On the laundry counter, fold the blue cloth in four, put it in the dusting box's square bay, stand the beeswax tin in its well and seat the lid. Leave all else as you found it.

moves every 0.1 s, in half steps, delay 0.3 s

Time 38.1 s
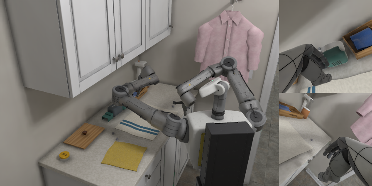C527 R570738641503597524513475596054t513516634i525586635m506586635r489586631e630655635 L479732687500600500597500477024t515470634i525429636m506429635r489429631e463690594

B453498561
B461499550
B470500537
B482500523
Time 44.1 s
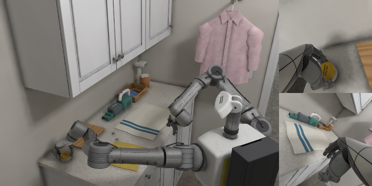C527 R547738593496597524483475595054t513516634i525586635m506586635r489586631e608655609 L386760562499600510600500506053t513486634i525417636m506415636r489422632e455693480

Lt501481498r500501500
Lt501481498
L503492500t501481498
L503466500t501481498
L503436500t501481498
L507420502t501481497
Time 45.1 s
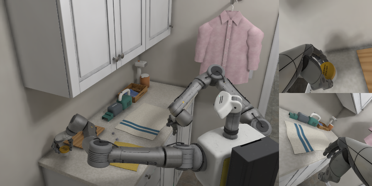C527 R547738593496597524483475595054t513516634i525586635m506586635r489586631e608655609 L389744562499600510600500507052t513485634i525418635m507416635r489423632e456689478

L604480510t501481498
L604482510500502497500t501481497
L604484510500504497500t501481497
L603484511t501481497
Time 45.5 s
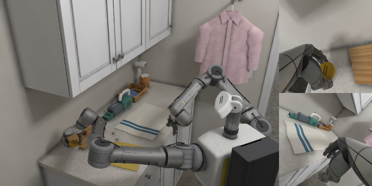C527 R547738593496597524483475595054t513516634i525586635m506586635r489586631e608655609 L406740565498599510600501505052t513486634i525418635m507416635r489423632e458686473

L604482510499504499500t501481497
L604482510t501481497
L596484510499504499500t501481497
L563490507t501481498
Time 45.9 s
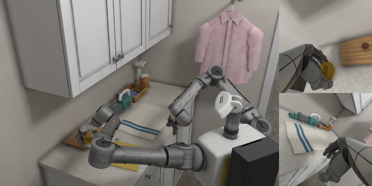C527 R547738593496597524483475595054t513516634i525586635m506586635r489586631e608655609 L427737567499599511600501503052t513485634i525418635m507416635r489423632e459684472

Lt501481498
Lt501481498
Lt501481497
Lt501481497
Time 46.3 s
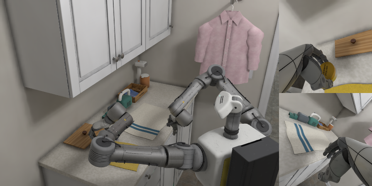C527 R547738593496597524483475595054t513516634i525586635m506586635r489586631e608655609 L440735569499599510600501501052t513485634i525418635m507416635r489423632e458684474

Lt501481497 B505499493
Lt501481497 B513498481
Lt501481497 B523497468
Lt501481497 B532495456
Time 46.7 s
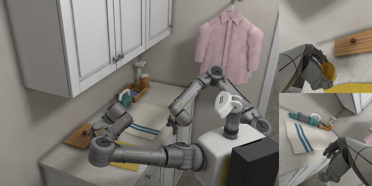C527 R548737593496597525484475596054t513516634i525586635m506586635r489586631e609655610 L441735570500599511600500500052t513485634i525418635m507416635r489423632e458684476

Lt501481497 B540494445
Lt501481498 B547492436
Lt501481498 B551491429
Lt501481497 B554490425
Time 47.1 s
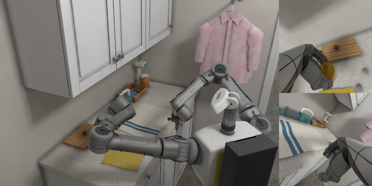C527 R557738614499597525496475597054t513516634i525586635m506586635r489586631e620655622 L448735604501599510599500488052t513485634i525418635m507416635r489423632e453684508

Lt501481497 B555490423
Lt501481497 B554490424
Lt501481497 B551490428
Lt501481497 B547491435
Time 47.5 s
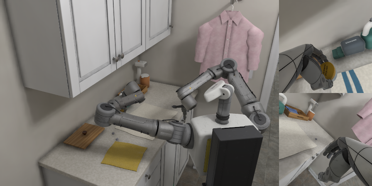C527 R579738645504597524517475595054t513516634i525586635m506586635r489586631e642655639 L470735659503599510594500467052t513485634i525418635m507416635r489423632e454684564

Lt501481497 B541493443
Lt501481498 B533495454
L499496493t501481498 B524496466
Lt501481498 B514498479
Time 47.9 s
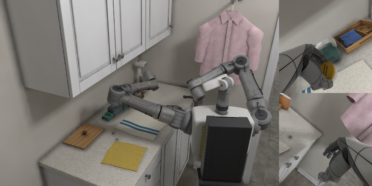C527 R605738669509597523535476590054t513516634i525586635m506586635r489586631e664655651 L501735704505600508586500449052t513485634i525418635m507416635r489423632e466684613

Lt501481497m500507499
Lt501481497
Lt501481497
Lt500481497
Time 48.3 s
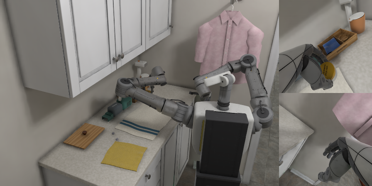C527 R614738675510597522541476588054t513516634i525586635m506586635r489586631e673655653 L513735717505600508582500443052t513485634i525418635m507416636r489423632e472684629

Lt500481497
Lt500481497
Lt500481497
Lt500481497
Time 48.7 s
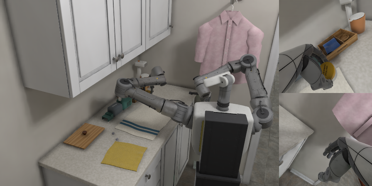C527 R614738675511597522541475588054t513516634i525586635m506586635r489586631e673655653 L513735717506599508582500443052t513485634i525418635m507415636r489423632e473684629

Lt500481497
Lt500481497
Lt500481497
L496498528t500481497
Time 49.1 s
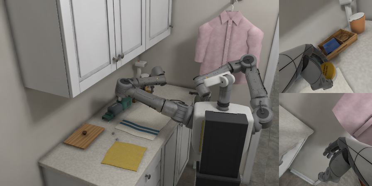C527 R614737675511597522541475588054t513516634i525586635m506586635r489586631e673655653 L512735717506599509582500443052t513485634i525418635m507415636r489423632e472684629

L487500572500502500500t500481497
L484502601t500481497
L484502607501502501500t500481497i498511498
L483500605503504500500t500481497
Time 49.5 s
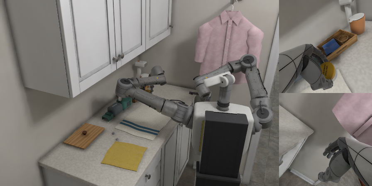C527 R614737675511597522541475588054t513516634i525586635m506586635r489586631e673655653 L510735727506600508582499442052t513485634i525418635m507416636r489423632e474686634

L480500602t500481497m500508498
L476500601504502502500t500481497e544526568
L472502602504502502500t500481497e549522569
L466502599504502502500t500481497e552522566
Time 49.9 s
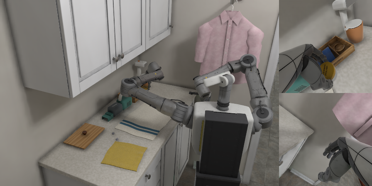C527 R614738675511597522541475588054t513516634i525586635m506586635r489586631e673655653 L507736747507600507581499441052t513485634i525418635m507416636r489423632e481692648

L462502597504502502500t500481497e559526568
L458502596504502502500t500481497e569524569
L455504596503502503500t500481497e589522576
L464518571t500481497
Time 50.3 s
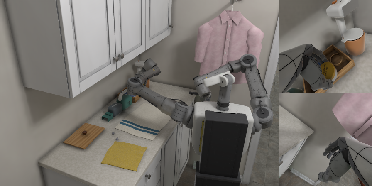C527 R614738675511597522541475588054t513516634i525586635m506586635r489586631e673655653 L499737769507599507580498439052t513486634i525418635m507416636r489423632e492697662

L481542539t500481497
L491538514506500503500t500481497
L496516501t500481497
Lt500481497
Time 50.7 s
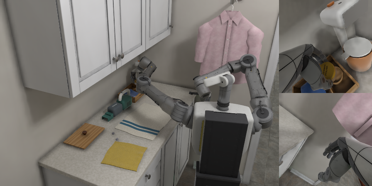C527 R614738676511597522541475588054t513516634i525586635m506586635r489586631e673655653 L492743784507600506579498439052t513486634i525418635m507416635r489423632e505701674

Lt500481497
Lt500481497
Lt500481498
Lt500481498
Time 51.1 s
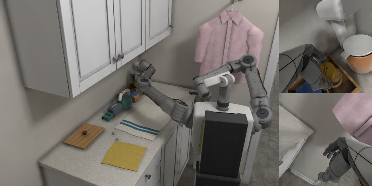C527 R614738675511597522541475588054t513516634i525586635m506586635r489586631e673655653 L491745785506599508579500438052t513486634i525418635m507416635r489423632e505703674

L503496494t500481497
Lt500481497i499510499
Lt500481497
Lt499481497
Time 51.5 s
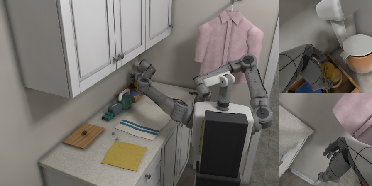C527 R614738675511597522541475588054t513516634i525586635m506586635r489586631e673655653 L491745785506599508579500438052t513486634i525418635m507416635r489423632e505703674

L503496497t499481497i499511498
L501502499t499481497
L500518500t499481497
L497532500t499481497
